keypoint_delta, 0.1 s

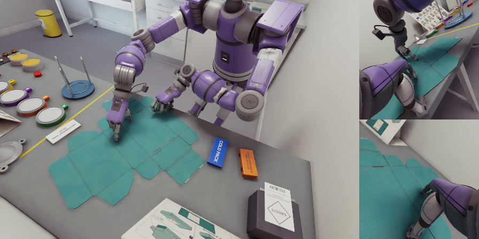R -195 564 441, -1 100 -1, -27 -1 -96, 70, tips 15 -12 122, 15 102 124, 6 44 74, -10 40 66. L -44 574 574, -15 98 -11, 79 19 59, 33, tips 16 -13 108, 16 -79 109, 6 -43 74, -10 -40 66. Base. Camera 1378, 6 74 67, 100 -8 0

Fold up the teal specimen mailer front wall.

R500511501497500487505501517t504505501i501489502m500500500r500500500 L496502495495499497502500502t500499500i500500500m500500500r500500500 B500500500
